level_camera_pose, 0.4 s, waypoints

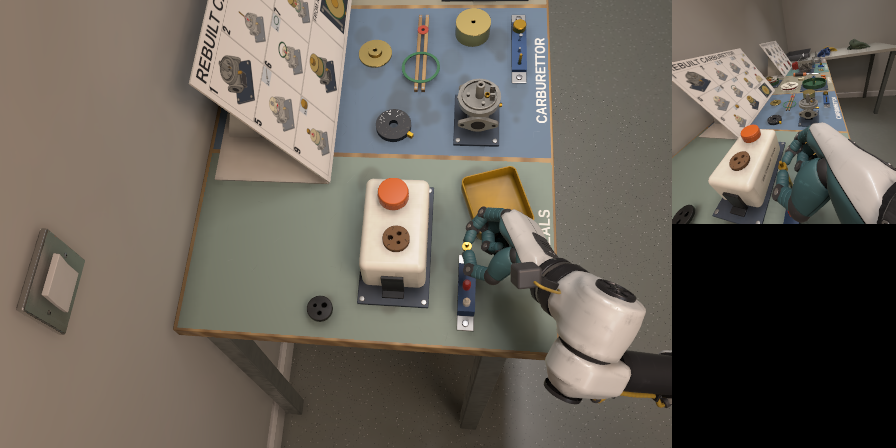R 70 859 358, -71 68 17, 18 -5 98, 1, tips 17 34 106, 18 57 108, 6 44 67, -10 42 60, -22 40 54. Base. Camera 1815, -11 90 42, 99 12 0
R518715339429568517518495598001t500500500i500500500m500500500r500500500l500500500 B500500500

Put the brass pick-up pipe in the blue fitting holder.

R518715339427565521527500596000t500502499i501497498m500500499
